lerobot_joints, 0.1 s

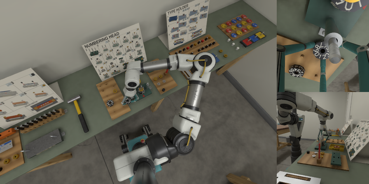R joints 121 42 -112 118 -70 67 68, 411 -41 18, -6 20 -98, -100 -3 5, 45, tips 0 -29 199, 24 14 199, -26 15 199. Torso joints 250. Camera 143 -27 868, 34 -12 -93, -35 -94 0
{"j1.pos": 121.3, "j2.pos": 41.9, "j3.pos": -112.2, "j4.pos": 118.1, "j5.pos": -69.9, "j6.pos": 67.3, "j7.pos": 67.7, "grip.pos": 26, "thumb_x.pos": 0.0, "thumb_y.pos": -29.0, "thumb_z.pos": 198.7, "index_x.pos": 24.2, "index_y.pos": 14.2, "index_z.pos": 199.2, "middle_x.pos": -25.5, "middle_y.pos": 15.3, "middle_z.pos": 199.0, "t1.pos": 250.4}

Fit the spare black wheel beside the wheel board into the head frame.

{"j1.pos": 125.4, "j2.pos": 36.2, "j3.pos": -111.9, "j4.pos": 117.2, "j5.pos": -69.5, "j6.pos": 72.2, "j7.pos": 72.4, "grip.pos": 17, "thumb_x.pos": 0.0, "thumb_y.pos": -12.7, "thumb_z.pos": 194.4, "index_x.pos": 4.7, "index_y.pos": 2.9, "index_z.pos": 192.5, "middle_x.pos": -5.4, "middle_y.pos": 2.8, "middle_z.pos": 192.5, "t1.pos": 250.5}
